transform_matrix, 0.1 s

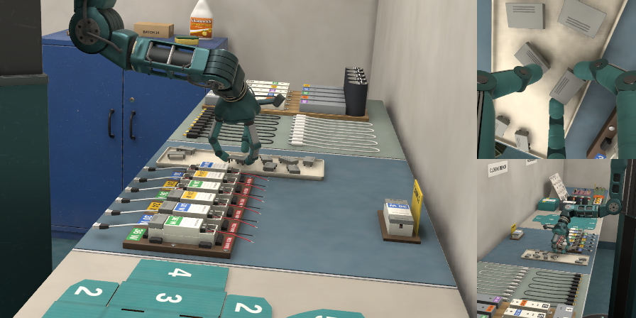R 362 -87 38, 21 15 -96, -77 -58 -26, 42, tips 0 -26 151, 26 15 152, -27 16 152. Base. Camera -401 -1351 462, 49 82 -28, 86 -50 5
matrix: 0.600 -0.771 0.215 0.362 -0.800 -0.580 0.152 -0.087 0.007 -0.263 -0.965 0.038; gripper: 0.042; thumb: 0.000 -0.026 0.151; index: 0.026 0.015 0.152; middle: -0.027 0.016 0.152
base: 0.000 0.000 0.000

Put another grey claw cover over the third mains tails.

matrix: 0.542 -0.806 0.236 0.350 -0.840 -0.526 0.132 -0.105 0.018 -0.269 -0.963 0.061; gripper: 0.027; thumb: 0.000 -0.026 0.150; index: 0.020 0.012 0.150; middle: -0.021 0.012 0.150
